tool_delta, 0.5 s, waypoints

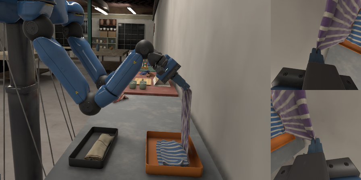R 211 187 924, 78 63 -4, 63 -78 -3, 2. L 220 188 1136, 78 63 -4, -63 78 3, 3. Base. Camera 1342, 1 22 98, 100 -4 0

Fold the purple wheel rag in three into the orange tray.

R500459489504500500498 L500540490496500500503 B500500500
